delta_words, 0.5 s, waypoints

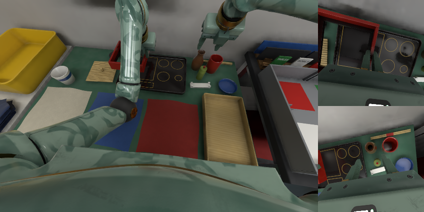R 199 280 402, 3 92 38, 99 1 -10, 59. L -65 351 442, 5 93 36, 99 0 -14, 7. Base. Head 6 64. Camera 440, 0 90 44, 100 0 0

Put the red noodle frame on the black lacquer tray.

R right 0 L right 42 down 32 near 9 tipaway 0 close 3 B500500500 E500499
